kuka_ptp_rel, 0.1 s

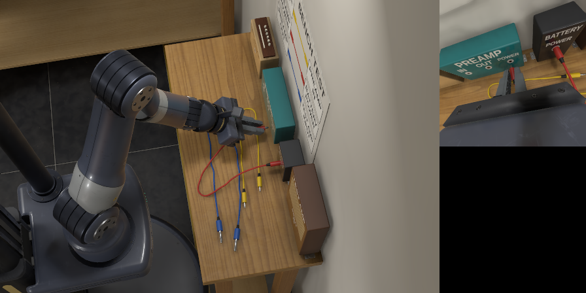R joints -36 35 117 -116 33 -33, 487 178 54, 77 -3 -63, -4 -100 0, 11. Torso joints 512. Camera 276 -509 1538, 7 40 -91, 98 -21 -2

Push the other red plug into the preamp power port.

PTP_REL {A1 0.06, A2 0.29, A3 -0.38, A4 0.13, A5 0.22, A6 -0.04}
GRIP(0.0)
